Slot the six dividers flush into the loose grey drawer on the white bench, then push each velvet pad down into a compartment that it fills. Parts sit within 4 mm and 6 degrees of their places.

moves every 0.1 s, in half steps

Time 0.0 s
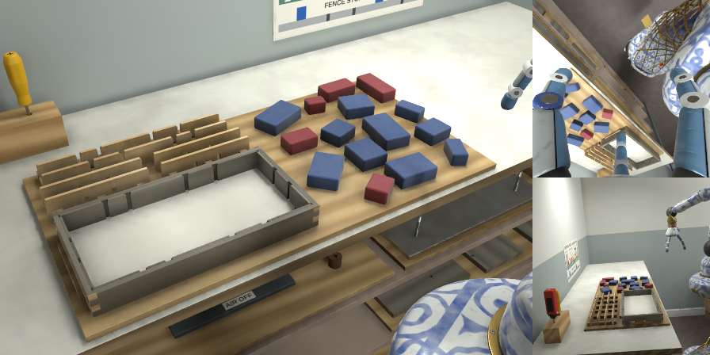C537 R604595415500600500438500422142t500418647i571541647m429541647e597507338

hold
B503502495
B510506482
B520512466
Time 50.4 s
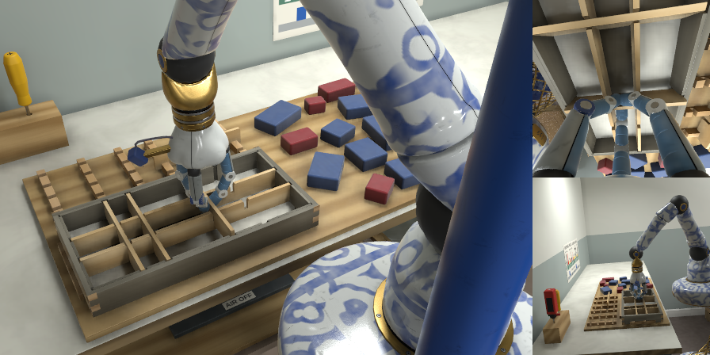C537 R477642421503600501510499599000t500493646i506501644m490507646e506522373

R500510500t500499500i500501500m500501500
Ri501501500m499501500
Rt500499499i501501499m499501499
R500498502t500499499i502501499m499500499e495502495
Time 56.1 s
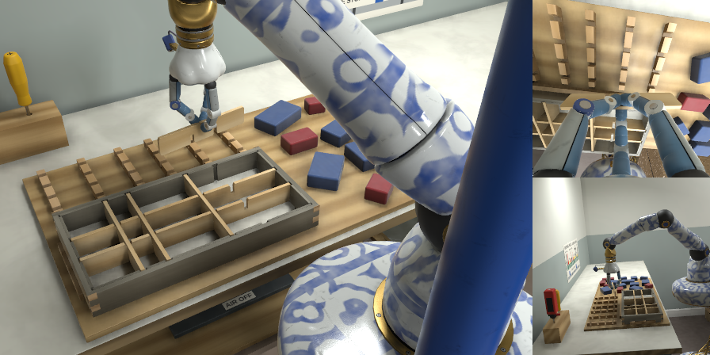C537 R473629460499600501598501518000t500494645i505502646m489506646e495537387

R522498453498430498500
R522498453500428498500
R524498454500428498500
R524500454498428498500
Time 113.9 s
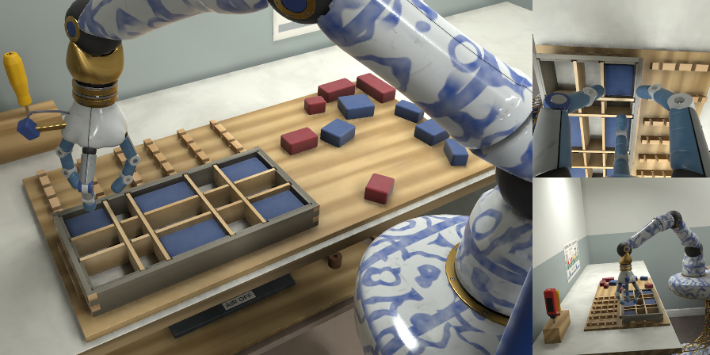C537 R440631417485598491494508599056t500463646i531518646m470517646e513539383

R602498570503492495500
R604500570505492493500m498501500
R604500570505492493500
R604500570503492495500
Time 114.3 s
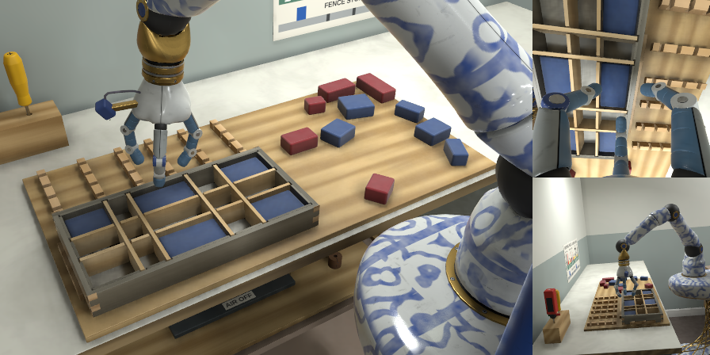C537 R462631433488599493488505599063t500460647i534520647m466520646e522531389

R604500572503492495500e529480526
R602498572504492493500
R602500570504492493500
R602500570503492495500
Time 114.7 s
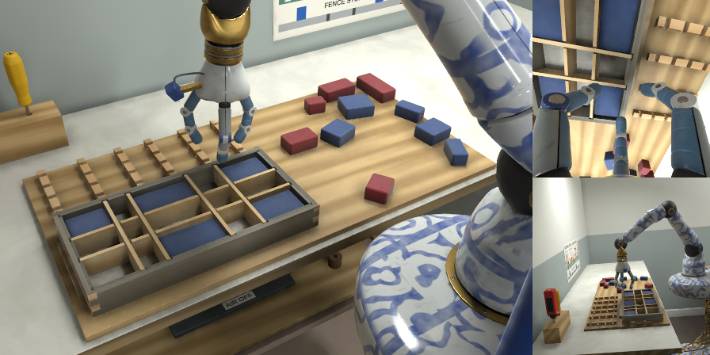C537 R485631449492600495482504598064t500460647i534520647m465520646e529526396

R602500570503492495500
R602498570504492493500
R602498570504492493500
R602500570503492495500
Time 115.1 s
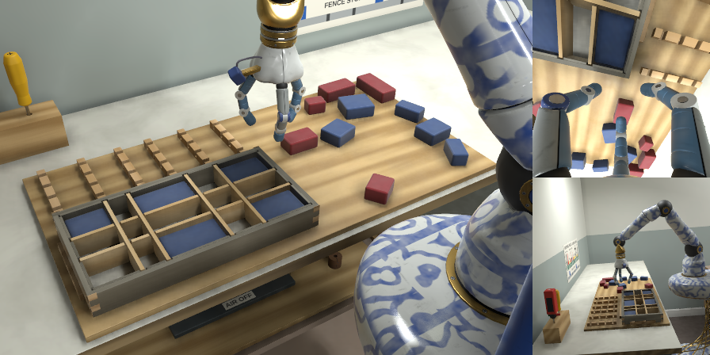C537 R504631463496600497476502597064t500460647i534520647m465520646e536525404

R602502570505492495500e522506535
R599504567503494495500e517510536
R593508564503494495500
R579520553
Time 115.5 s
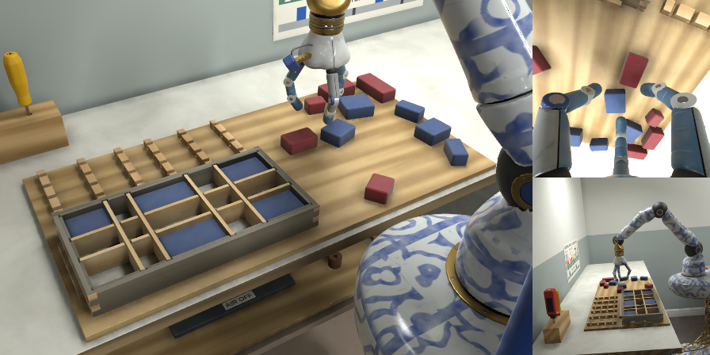C537 R529632480499600499470501595064t500460647i534520647m465520646e541527413

R559528540502498498500
R534530523502498498500
R515528509
R505516503
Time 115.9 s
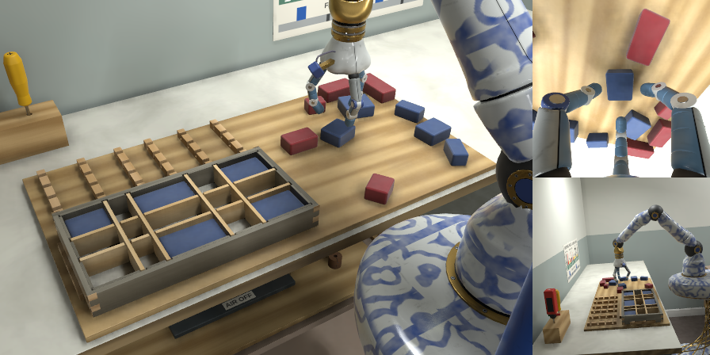C537 R537638486500600500469500595064t500460647i534520647m465520646e543531420

R502504500
hold
hold
R502506498
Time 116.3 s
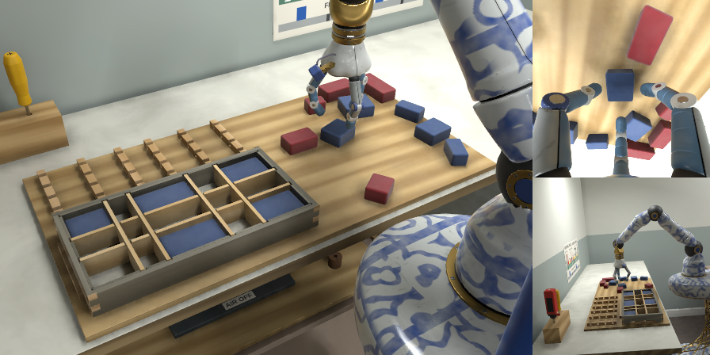C537 R538639486500600500469500595064t500460647i534520647m465520646e543531420

R504514499
R502520498
R500524498
R500526500
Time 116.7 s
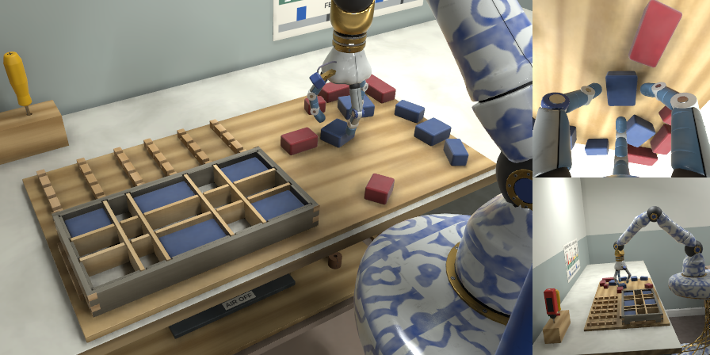C537 R538643486500600500469500595064t500460647i534520647m465520646e542532421

R500522500t500503500i498499500m502499500
R500514500t500509500i493496500m507496500
R500508500t500502500i498499500m502499500
R500504500t500506498i493496498m507496498
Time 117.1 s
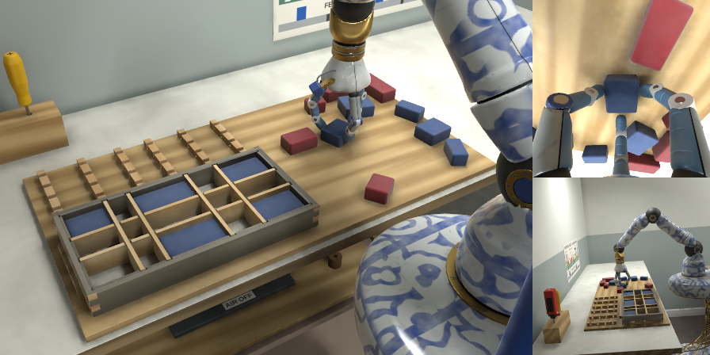C537 R538647486500600500469500595055t500465647i531518647m469518646e542534423

R500502500t500509497i488493496m511494496
Rt500512497i486492496m513492496
Rt500510497i488491496
Rt500511497i488489496m507496498
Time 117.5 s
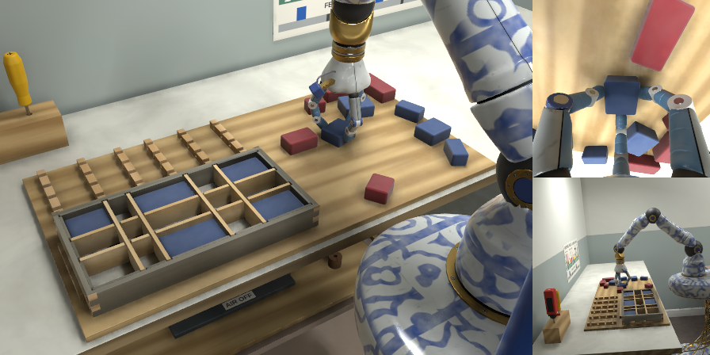C537 R538647486500600500469500595047t500467646i528519646m476513644e542534423

Ri489488496
R500496500
R500484500
R500466500
R495444495
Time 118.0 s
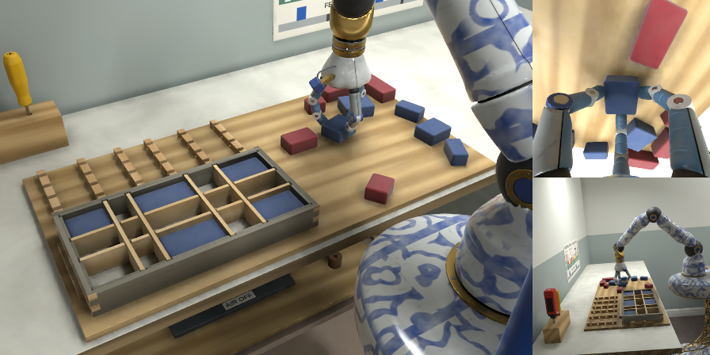C537 R538643486500600500469500595047t500466646i528518646m477514644e543532422

R484428489500496500500i489487495
R454438466498482500500
R423458446498468500500e484474448
R405478434500454498500
